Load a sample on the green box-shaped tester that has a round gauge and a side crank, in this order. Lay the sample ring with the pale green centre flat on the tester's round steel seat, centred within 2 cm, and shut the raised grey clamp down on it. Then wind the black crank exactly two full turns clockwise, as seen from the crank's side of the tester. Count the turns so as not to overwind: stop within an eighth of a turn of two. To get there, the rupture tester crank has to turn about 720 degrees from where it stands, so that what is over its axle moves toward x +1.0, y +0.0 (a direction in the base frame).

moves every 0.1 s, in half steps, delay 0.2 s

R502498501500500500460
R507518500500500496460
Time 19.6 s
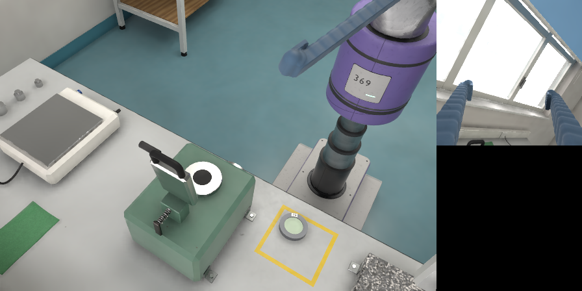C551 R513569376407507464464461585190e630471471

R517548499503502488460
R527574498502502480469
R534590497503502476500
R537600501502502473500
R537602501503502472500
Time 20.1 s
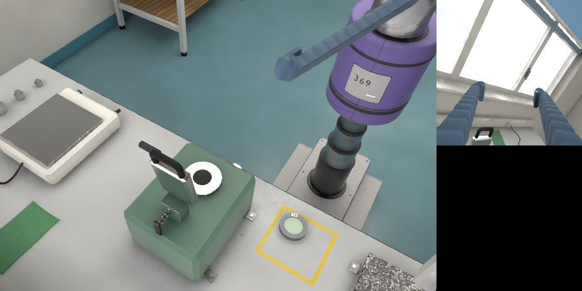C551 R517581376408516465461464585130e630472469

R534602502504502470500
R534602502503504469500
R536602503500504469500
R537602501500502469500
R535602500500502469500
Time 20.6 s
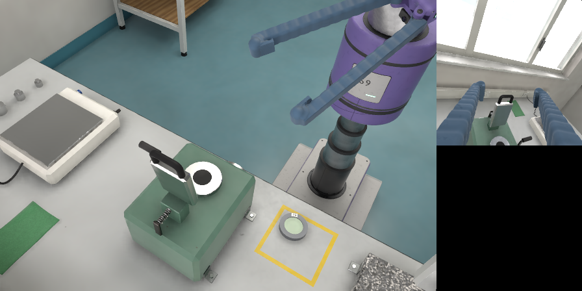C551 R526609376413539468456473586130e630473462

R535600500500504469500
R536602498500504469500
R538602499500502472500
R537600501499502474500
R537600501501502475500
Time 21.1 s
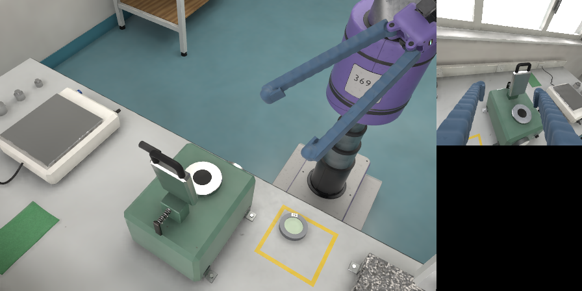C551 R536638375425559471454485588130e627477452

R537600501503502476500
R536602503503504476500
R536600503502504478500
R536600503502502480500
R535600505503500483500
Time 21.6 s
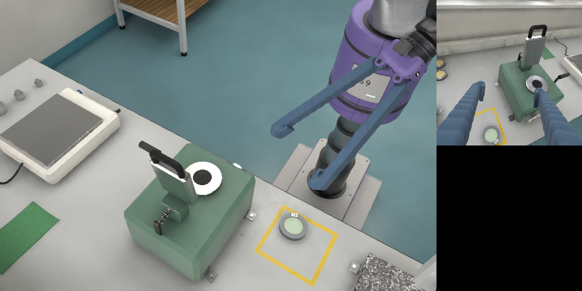C551 R546666375437573474455493589130e622484436

R535600505503500483500
R533600504504500486500
R531600503502498489500
R532598498500498493500
R530596497499498495500
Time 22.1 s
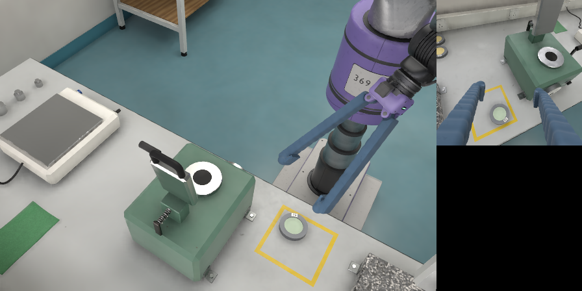C551 R555695376447581477456496590130e615499415

R527590498498496496500
R523580497496496500500
R519568500495496501500
R515556502493498503500
R509536505
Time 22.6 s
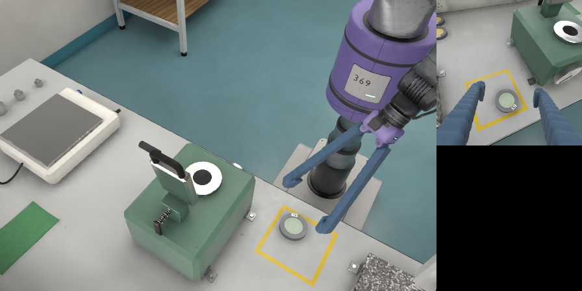C551 R562720375449582475454498589130e613523391

hold
hold
R501496503
hold
hold
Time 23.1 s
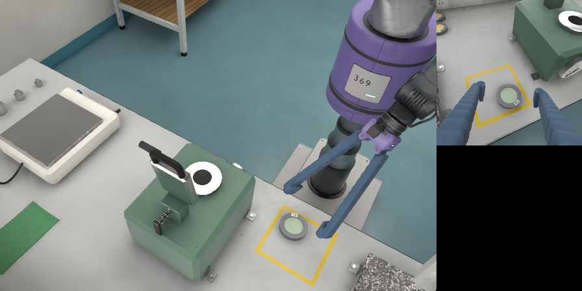C551 R563726376448581473454500589130e614535382

hold
R499494502
R499494502
hold
hold
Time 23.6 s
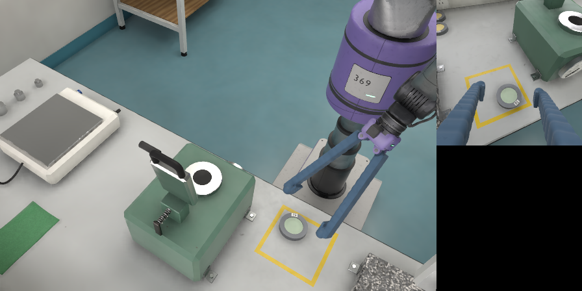C551 R563726376448581473454500589130e613535383

R499502502500500500484
R488522497
R476544490
R472552488
R478548489
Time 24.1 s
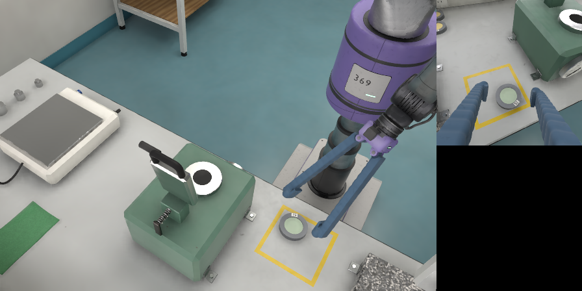C551 R561730375448581473454500589114e612537382

R485538493
R489528495
R495514497
hold
hold
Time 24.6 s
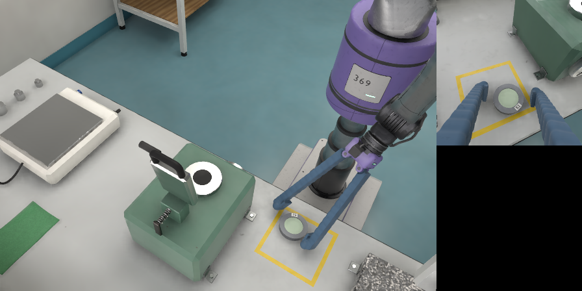C551 R556741373448581473454500589114e605550376

hold
R500498500500500500460
R500496500500500500460
R501496503500500500460
R501496503500500500460
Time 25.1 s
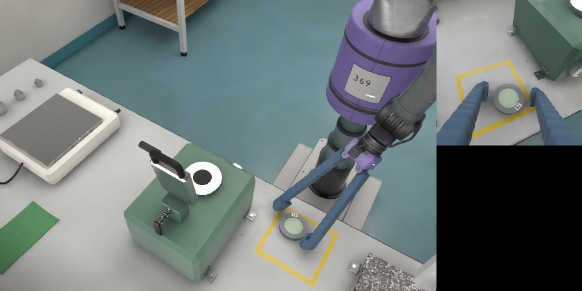C551 R556742372448581473454500589103e604551376

R502498501500500500490
R502498501500500500490
R502492501500500500490
R499468502
R496440502
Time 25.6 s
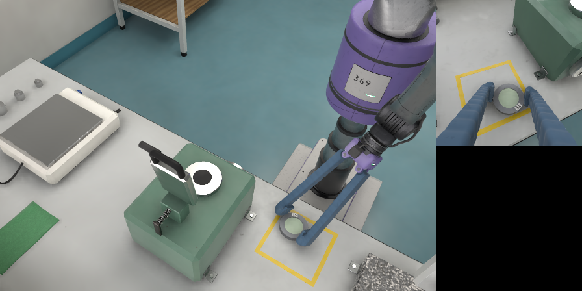C551 R556742373448581473454500589081e604551376

R491414504
R482398506
R471394508500502500500
R462398512500504500500
R451402512
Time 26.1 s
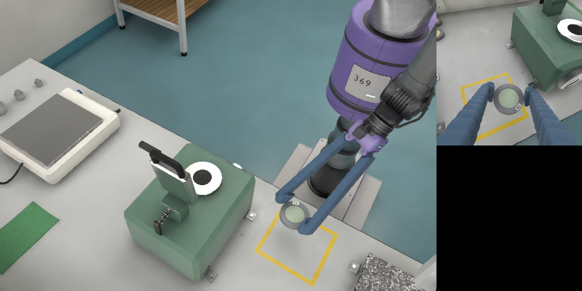C551 R553722373448581473453500589081e604532387

R441406513501506503500
R429416518501506503500
R421426518501506503500
R412438522500506500500
R407446523499508502500
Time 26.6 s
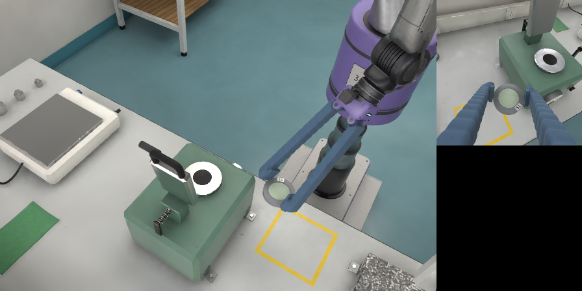C551 R537698377447581475457500590081e599506412

R401456524501508503500
R399466523501508503500
R399480523501508503500
R401490524500506504500
R412502522500506504500
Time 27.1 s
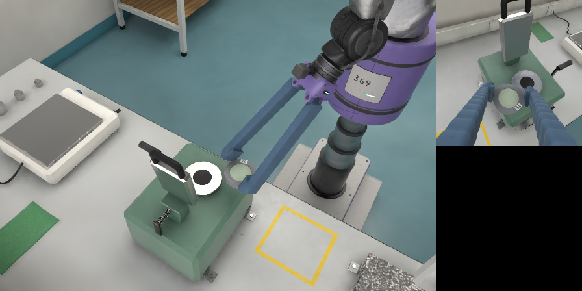C551 R511686383447582478463500593081e589497431

R428512519501506503500
R444520515
R461522511498504503500
R480514506
hold
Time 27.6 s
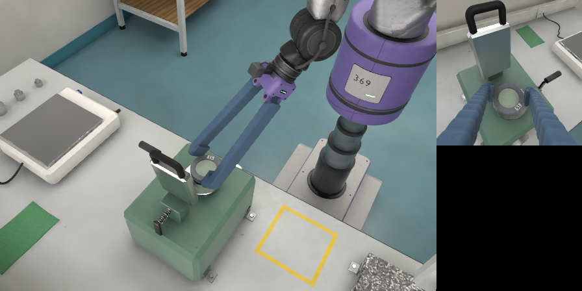C551 R490690388445582481467500594081e576501435

hold
hold
R500510504
R501520505
R500524504
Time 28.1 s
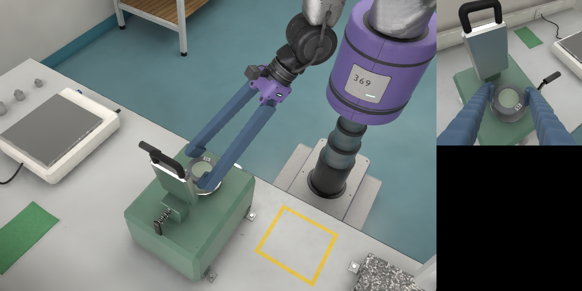C551 R489691388444581481467500595081e573503434

R501520503
R501516503
R501510503
R501504503
hold
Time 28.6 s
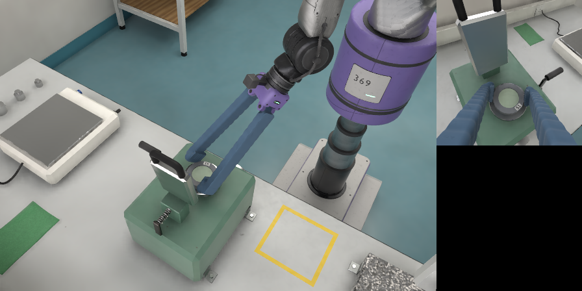C551 R488698389444581481467500595081e569508431

hold
R502500501500500500521
hold
R502498501
hold
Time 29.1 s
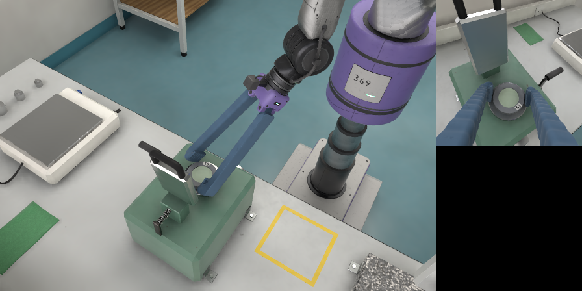C551 R488698389444581481467499594099e569509430

R502482504498502496500
R504458505494504491500
R506430506488506488500
R504410505483510485500
R499402497480516483500
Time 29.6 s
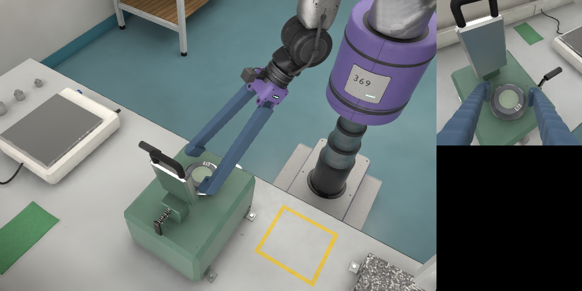C551 R489693389447582479469504595102e571505434

R494402491478520482500
R491410488478520482500
R491418488479520480500
R488422486479520480500
R486426480478520482500
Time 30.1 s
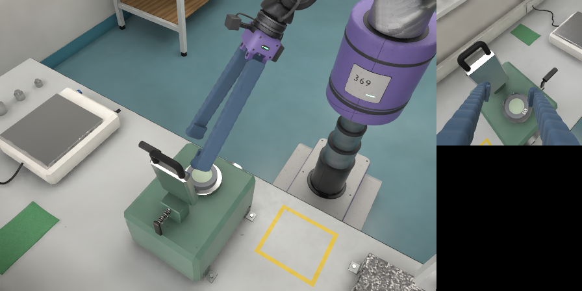C551 R488668388456585471487526596102e581489453

R486430477478522482500
R487436476479522480500
R483440474481520481500
R483446471481520481500
R482456468479520480500
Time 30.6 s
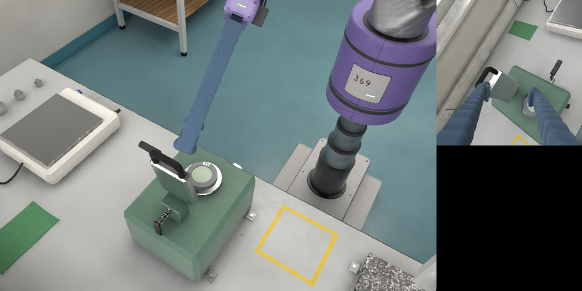C551 R484650382464586463513544589102e586484464

R479462466479520480500
R474474461480520483500
R471488455482518484500
R472504453485514486500
R475522457489508491500
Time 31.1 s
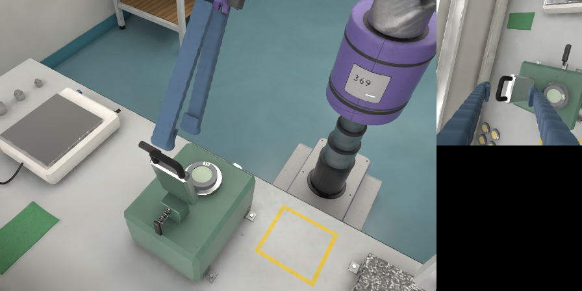C551 R478641373472584454538554575102e582485465

R481528463493504496500
R486526473
R492516486
R499506495
hold
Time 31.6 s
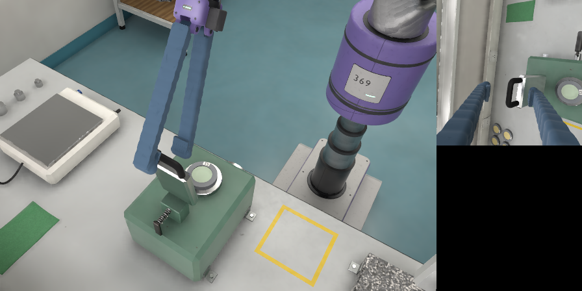C551 R472648363475584451546555570102e572492459

hold
hold
R501496503500500500460
R501496503500500500460
R502496501500500500460
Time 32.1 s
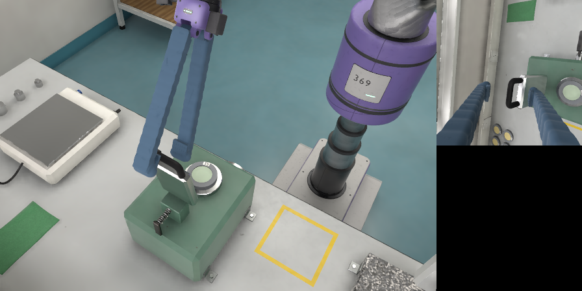C551 R472649362474583451546555570102e571493458

R502496501500500500460
R502496501500500500460
R501498503500500500460
R501498503500500500472
hold
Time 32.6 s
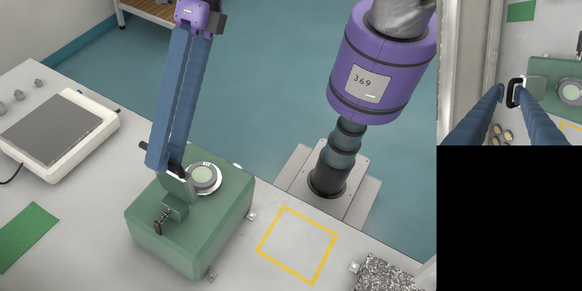C551 R473649362475583451546555570016e571493458

R505494510499500502500
R517492526496500502500
R529494548496498502500
R541498564496498502500
R543504568497498501500
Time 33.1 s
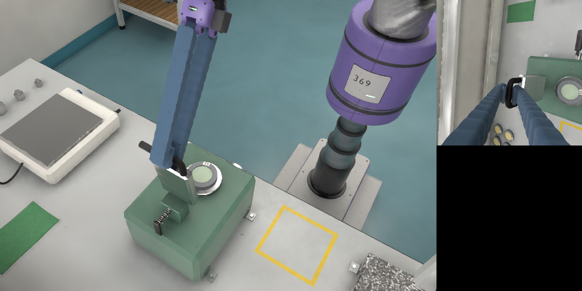C551 R475648365473581449545558568013e573491460

R543510568499498502500
R540516566499498502500
R538520565499498502500
R539528563499498502500
R539534563497496501500
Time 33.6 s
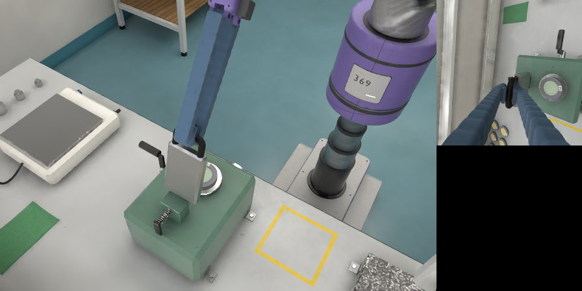C551 R485652382470577444543563564012e578486470

R539542563497496501500
R538552561496498502500
R538562558496500502500
R533570553496498502500
R529574545496498500500
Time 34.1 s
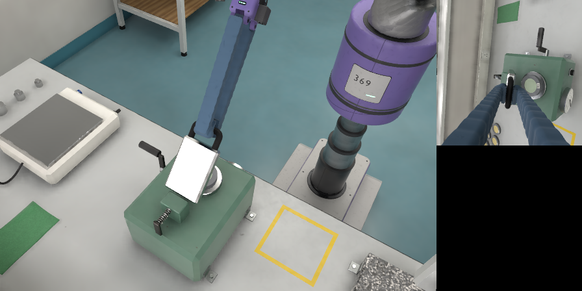C551 R495664397468573440540568561012e572487475

R522574537496498500500
R517570526496498500500
R512562519497498498500
R508554514497498498500
R505542510497498498500
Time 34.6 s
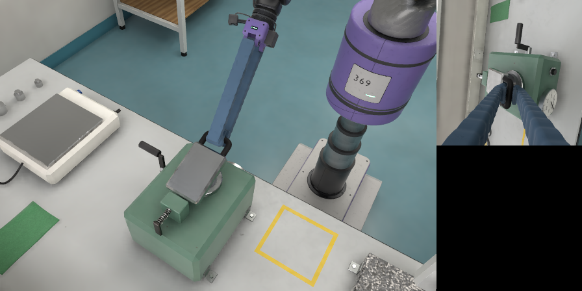C551 R501686406465569436537573558012e549503476

R503534507
R503524507498500496500
R501510505
R501500505
hold
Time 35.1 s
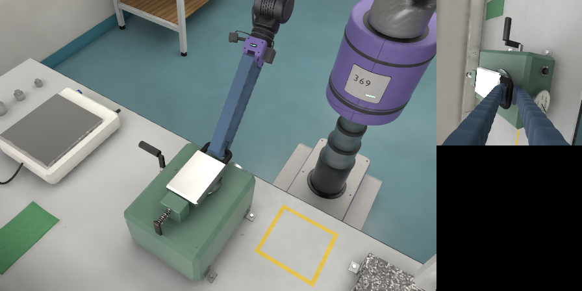C551 R502697407465566434536575556012e533519476

hold
R501498505499500497540
R501498505499500497540
R502496504499500497535
hold
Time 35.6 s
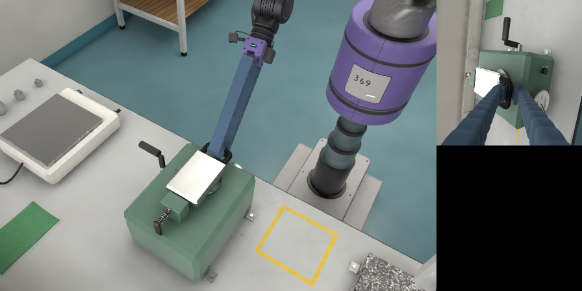C551 R502698408465567434536574556030e533519476

R501498498500500500500
R500498500
R501488510501500498500
R502470527500498496500
R494460534501496491500
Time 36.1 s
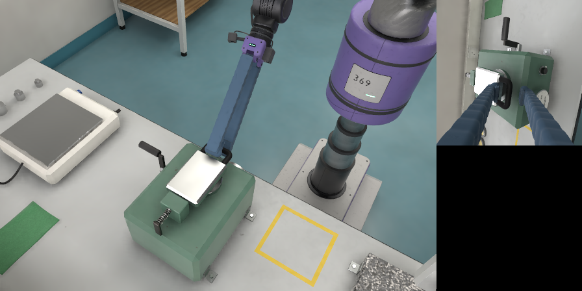C551 R502698408466567434537574556054e533519476

R479464534504494486500
R466472529506492483500
R458480524506492483500
R454486519506492483500
R455490513505492484500
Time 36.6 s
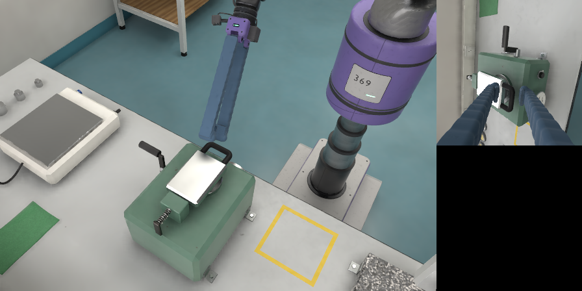C551 R497689416476572434542568560054e541508487

R454492510507494485500
R452494510505494484500
R448496508505494484500
R445500506506492483500
R440502503507492481500
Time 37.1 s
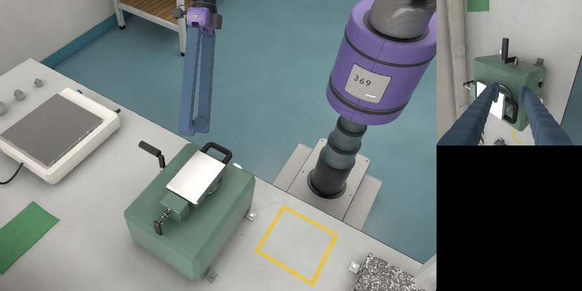C551 R483688419493577437547558566054e540509490

R433508502505492480500
R431512502505492480500
R434518500504494481500
R439520496503494483500
R443524494503494483500
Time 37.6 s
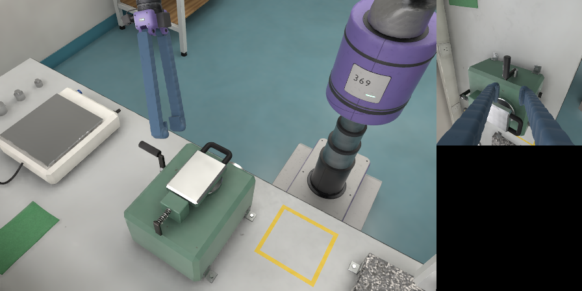C551 R465690420515580442551544574054e526524489

R447530491505494484500
R459536487503496488500
R472540485501498491500
R482540487499500495500
R494536487
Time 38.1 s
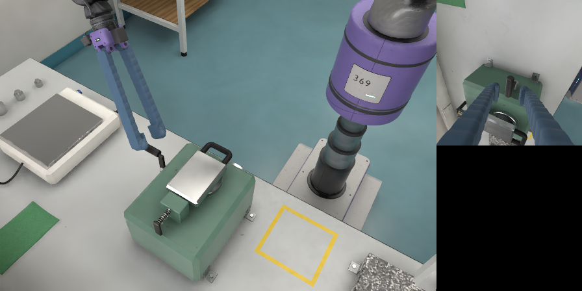C551 R452699418532580449552530580054e510554484

R501522491
R502506497
R500498500499500502500
hold
hold
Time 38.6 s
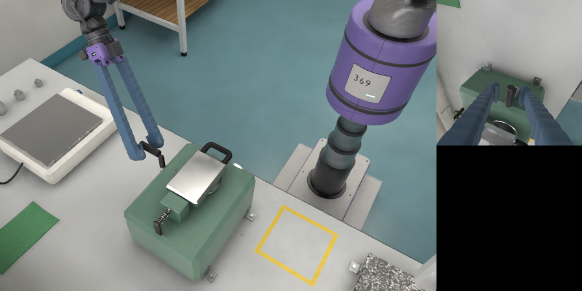C551 R450706415533579448552530580054e506565482

hold
hold
R501496503500500500465
hold
hold
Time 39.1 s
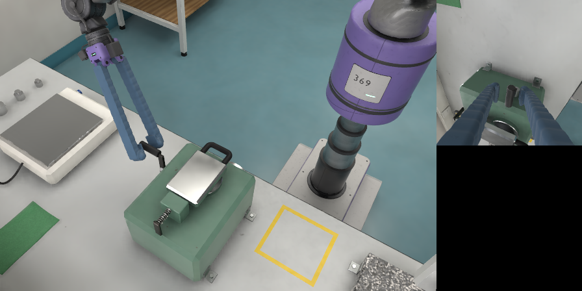C551 R450706415533579448552530580054e506565482

hold
hold
hold
hold
hold
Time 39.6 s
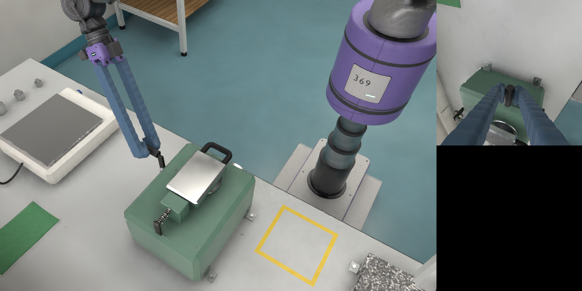C551 R450706415534579448552530580021e506565482

R500498500500500500497
R499500497
R495502490
R485504475
R476508462
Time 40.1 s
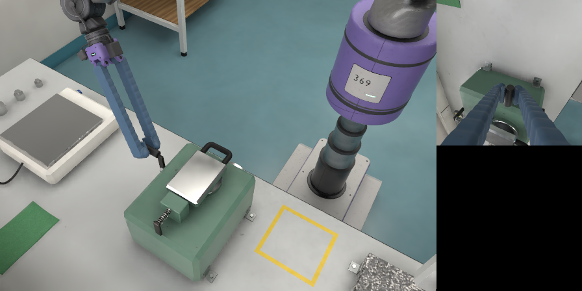C551 R450706415534579449552530580021e506565482

R471514452
R468522448
R471534452496502502506
R475546459
R483554474
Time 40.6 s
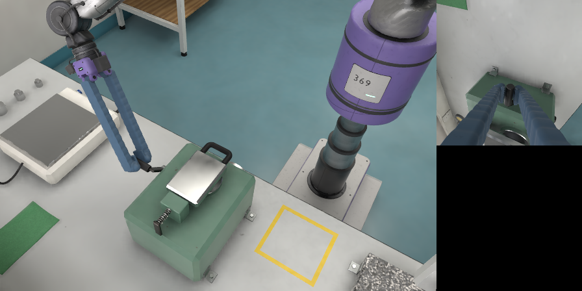C551 R443711405535579450551528581022e503578476

R492560486
R499564497
R506560509
R514558520
R522550530
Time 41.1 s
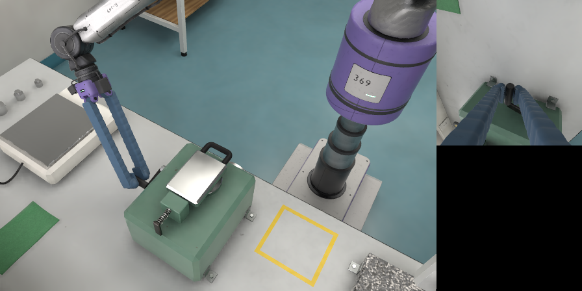C551 R441727402534579449552530580022e501594474

R529540541
R535526550
R537510555
R539498556
R537488555
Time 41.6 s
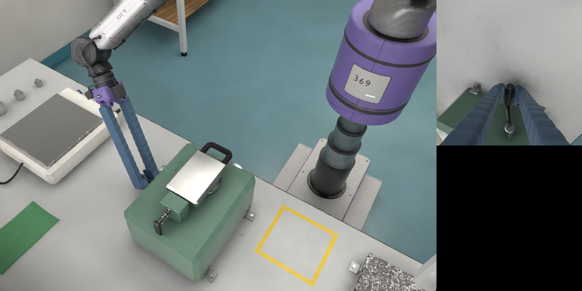C551 R447739411532579447553531579022e500593479

R535484554501498498500
R535478554
R537472555
R533460550
R528450543
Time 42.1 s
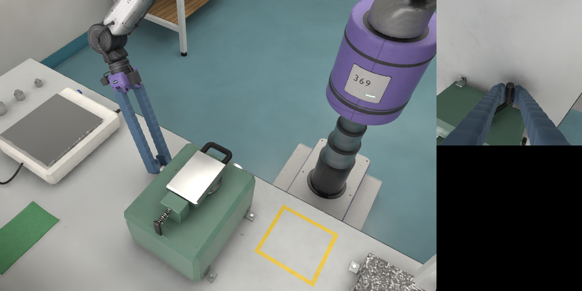C551 R456736424532579447553531579022e501580486

R521438531
R513432517
R504430505
R495432492
R488434481
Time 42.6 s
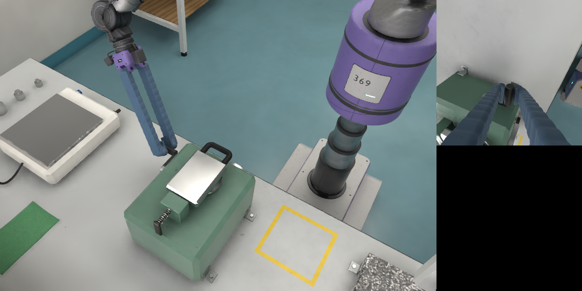C551 R460722431532579448553530579022e505565491

R481440470
R474452458
R467466450
R464482448
R463496445
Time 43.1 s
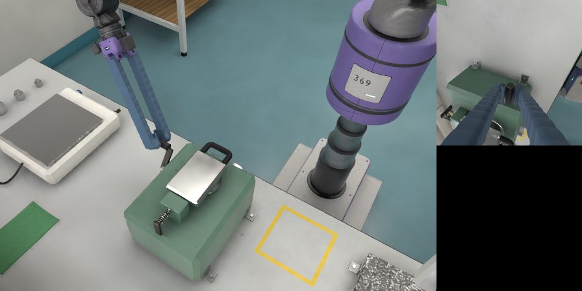C551 R456707424534579450552529580021e507559487

R465504446
R465510446
R467514447
R467520447
R467532450
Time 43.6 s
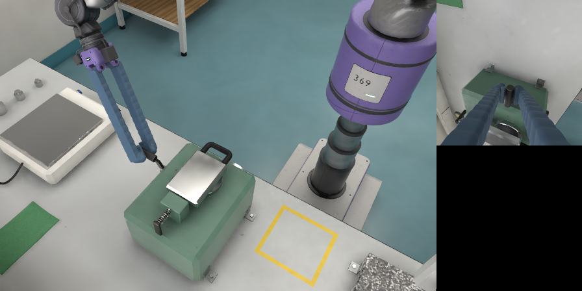C551 R447707410534579450552529581022e505569479

R474542458
R483552471
R490560482
R497562493
R504560505
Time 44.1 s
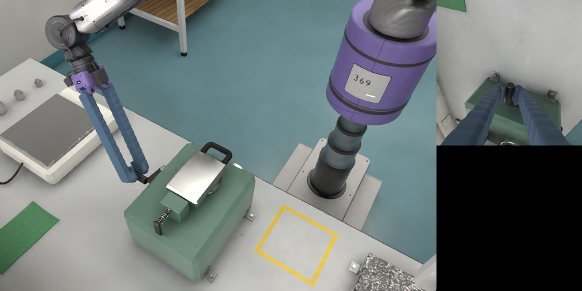C551 R441719402534579450552528581022e501588473

R511560516
R518556528
R526542539
R532532547
R535514554
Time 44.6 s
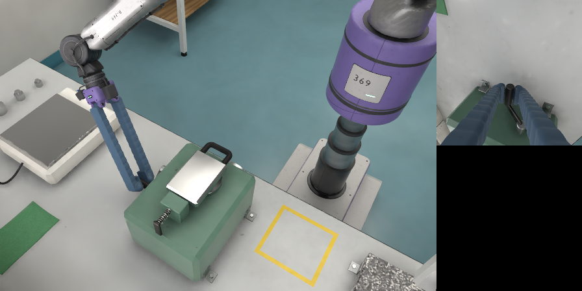C551 R444735405534579448552530580022e500596476

R539500556
R535490554
R536484552
R537478555
R537474555
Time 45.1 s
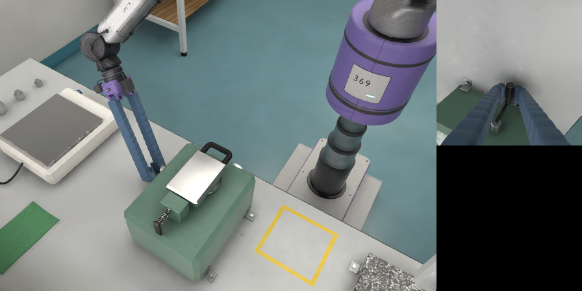C551 R452739418533579448553531579022e500586483

R534464551
R530454546
R521442534
R515434521
R505430508
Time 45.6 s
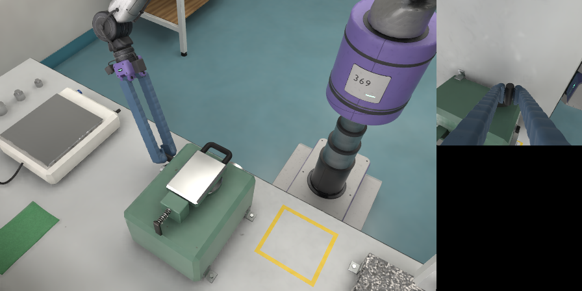C551 R460729429532579448553531579021e503572490

R496432495
R487434483
R480442471
R473450460
R467462450
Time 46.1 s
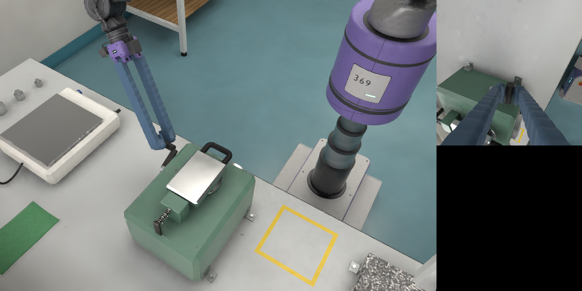C551 R460713429534579449552529580022e506561490

R466478449
R470492454
R477500465
R485504475
hold
